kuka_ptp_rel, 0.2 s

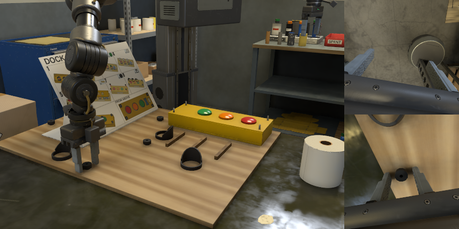R joints 72 72 -121 57 -45 19 -109, 349 -736 27, 0 0 -100, -22 97 0, 46. L joints -18 120 3 136 -58 8 144, 321 462 284, 0 0 -100, 0 -100 0, 110. Torso joints 829. Base. Camera 1095 -1083 458, -71 62 -34, 66 75 0

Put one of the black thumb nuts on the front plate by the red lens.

R: PTP_REL {A1 0.03, A2 -0.06, A3 -0.10, A4 -0.14, A5 -0.01, A6 0.15, A7 -0.28}
L: PTP_REL {A1 -0.06, A2 0.06, A3 0.07, A4 0.01, A5 0.02, A6 0.01, A7 0.06}
